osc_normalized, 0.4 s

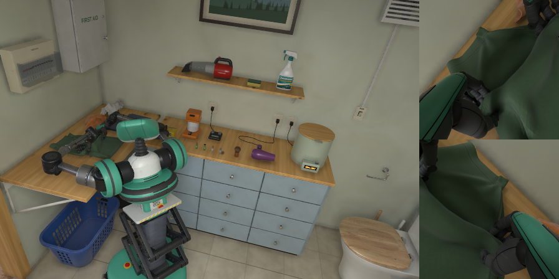R 721 -5 877, 0 1 -100, 72 69 1, 12, tips 16 37 122, 21 62 124, 4 67 125, -13 61 122, -28 63 109. L 612 142 877, 1 0 -100, -94 -34 0, 17, tips 16 -34 123, 21 -64 124, 4 -67 125, -13 -64 122, -27 -66 109. Base. Camera -1049 586 2011, 62 -58 -52, -63 -77 10

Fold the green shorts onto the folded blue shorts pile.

[0.000, 0.000, 0.000, 0.000, 0.000, 0.000, 0.86, 0.006, 0.042, -0.010, -0.003, -0.021, -0.004, 0.000, -0.012, 0.000, 0.000, -0.007, 0.000, 0.000, 0.000, 0.000, 0.000, 0.000, 0.000, 0.000, 0.000, 0.000, 1.00, 0.006, -0.082, -0.032, 0.001, 0.051, -0.014, 0.000, 0.030, -0.007, 0.000, 0.008, 0.000, 0.000, 0.008, 0.000, 0.000, 0.000, 0.000]
